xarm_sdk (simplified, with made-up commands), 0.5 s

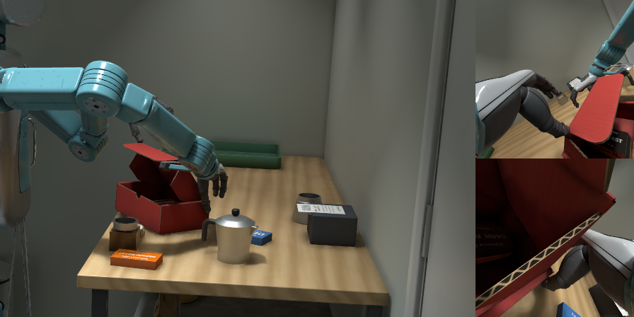R 612 -157 70, 13 31 -94, 52 79 33, 58, tips 9 10 124, 21 83 125, 4 83 126. L 471 -59 227, 42 -30 -86, -86 18 -48, 68, tips 8 1 123, 21 -82 126, 4 -83 125. Base. Camera 297 -1983 548, 20 96 -19, 98 -19 6
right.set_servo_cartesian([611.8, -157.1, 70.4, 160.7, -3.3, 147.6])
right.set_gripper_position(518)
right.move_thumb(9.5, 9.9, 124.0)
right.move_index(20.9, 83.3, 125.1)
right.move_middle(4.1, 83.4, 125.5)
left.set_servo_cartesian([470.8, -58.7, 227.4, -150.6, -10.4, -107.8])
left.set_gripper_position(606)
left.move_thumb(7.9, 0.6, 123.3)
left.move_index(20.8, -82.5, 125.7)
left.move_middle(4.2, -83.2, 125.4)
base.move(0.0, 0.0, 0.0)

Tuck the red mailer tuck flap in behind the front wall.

right.set_servo_cartesian([606.0, -149.4, 69.7, 160.4, -4.6, 147.4])
right.set_gripper_position(387)
right.move_thumb(36.7, 19.0, 122.0)
right.move_index(20.8, 83.6, 125.1)
right.move_middle(4.0, 82.7, 125.5)
left.set_servo_cartesian([476.2, -60.6, 222.1, -149.5, -10.5, -107.7])
left.set_gripper_position(474)
left.move_thumb(15.1, -11.7, 124.5)
left.move_index(20.8, -82.2, 125.7)
base.move(0.2, 0.1, 0.0)
